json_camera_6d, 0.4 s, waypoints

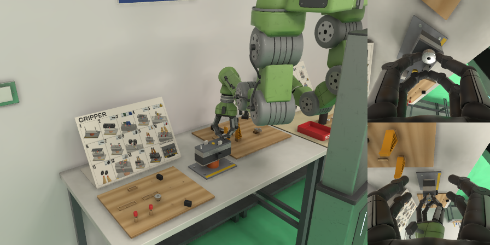R 309 -31 1507, -35 93 11, 60 31 -74, 72, tips 19 -44 146, 18 44 146, -18 44 146, -18 -44 146. L 175 58 1425, -7 97 21, 92 14 -37, 20, tips 19 18 146, 18 -18 147, -18 -6 142, -18 6 142. Base. Camera 762, -2 -92 -40
{"right": {"position": [0.309, -0.031, 1.507], "rotation": [0.723, 0.196, 0.662, 0.595, 0.309, -0.742], "gripper": 0.072, "thumb": [0.019, -0.044, 0.146], "index": [0.018, 0.044, 0.146], "middle": [-0.018, 0.044, 0.146], "ring": [-0.018, -0.044, 0.146]}, "left": {"position": [0.175, 0.058, 1.425], "rotation": [0.391, -0.170, 0.905, 0.918, 0.145, -0.369], "gripper": 0.020, "thumb": [0.019, 0.018, 0.146], "index": [0.018, -0.018, 0.147], "middle": [-0.018, -0.006, 0.142], "ring": [-0.018, 0.006, 0.142]}, "base": [0.000, 0.000, 0.000]}

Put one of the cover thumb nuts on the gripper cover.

{"right": {"position": [0.309, -0.031, 1.506], "rotation": [0.724, 0.196, 0.662, 0.595, 0.309, -0.742], "gripper": 0.072, "thumb": [0.019, -0.043, 0.146], "index": [0.018, 0.044, 0.146], "middle": [-0.018, 0.043, 0.146], "ring": [-0.018, -0.043, 0.146]}, "left": {"position": [0.177, 0.056, 1.424], "rotation": [0.286, -0.182, 0.941, 0.957, 0.101, -0.272], "gripper": 0.026, "thumb": [0.019, 0.020, 0.146], "index": [0.018, -0.022, 0.147], "middle": [-0.018, -0.009, 0.143], "ring": [-0.018, 0.008, 0.143]}, "base": [0.000, 0.000, 0.000]}
